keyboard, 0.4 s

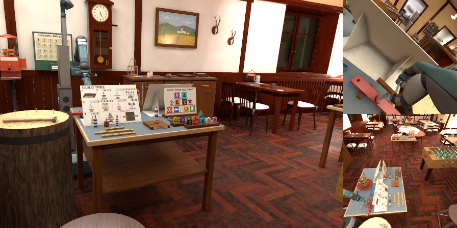R -623 370 1906, 0 100 0, 39 0 -92, 29, tips 16 25 124, 21 67 125, 4 69 125. Base. Camera 1311, 1 25 97, 100 -5 0

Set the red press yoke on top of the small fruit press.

> f5 z3 thumb 0 -2 0 index 0 2 0 middle 0 1 1
